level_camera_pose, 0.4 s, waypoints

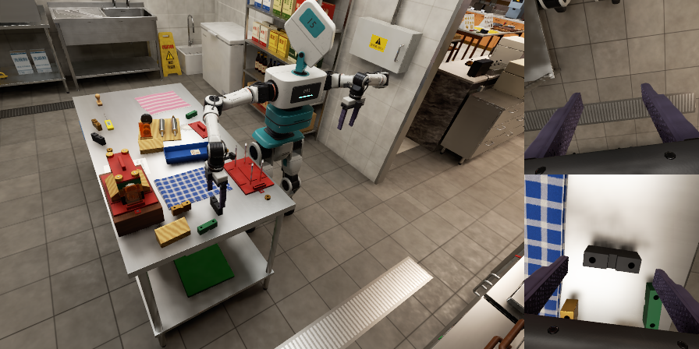R -118 921 939, 0 100 0, 54 0 -84, 116. L 536 742 1385, 0 100 0, 83 0 55, 80. Base. Camera 1005, 6 63 77, 99 -10 0
R471730485500600500554500416116 L634686596500600500583500555080 B500500500

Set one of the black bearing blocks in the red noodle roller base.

R471742485500600500554500416116
